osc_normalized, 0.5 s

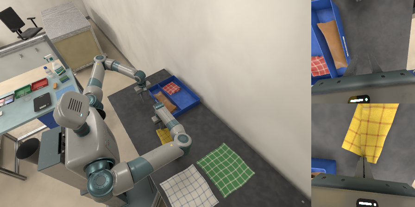R 459 175 14, -4 -1 -100, -98 -17 4, 2. L 427 423 130, 0 0 -100, -98 -18 0, 39. Base. Camera 320 -497 1150, 12 63 -77, 93 -35 -13

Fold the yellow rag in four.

[-0.044, 0.003, 0.127, 0.014, -0.067, 0.001, 1.00, -0.004, 0.001, 0.003, 0.000, 0.000, 0.000, 0.39, 0.000, 0.000, 0.000]
